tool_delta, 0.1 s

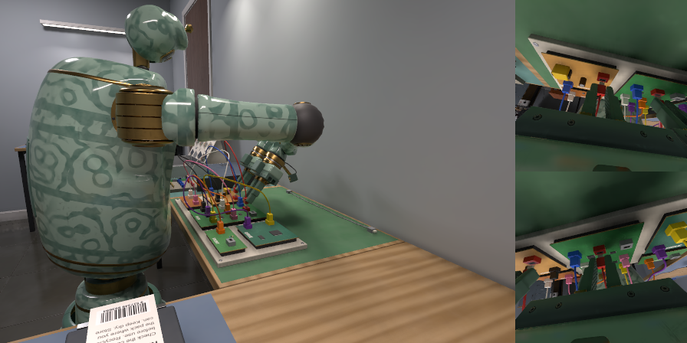R -26 258 877, -55 79 -26, 43 0 -90, 15. L -66 255 999, -56 79 -26, 42 0 -91, 15. Base. Camera 1121, 0 20 98, 100 -1 0

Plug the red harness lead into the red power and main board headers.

R503501503500500500485 L503500503500500500485 B500500500
